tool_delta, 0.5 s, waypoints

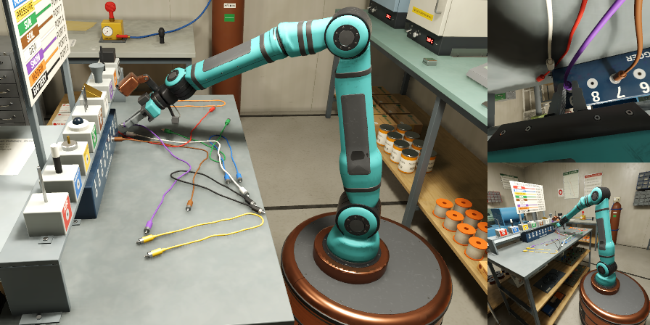R -358 657 1353, -79 61 -10, 12 0 -99, 13. Base. Camera 1521, 2 51 86, 100 -4 0

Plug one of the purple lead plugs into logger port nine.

R497500504500500500487
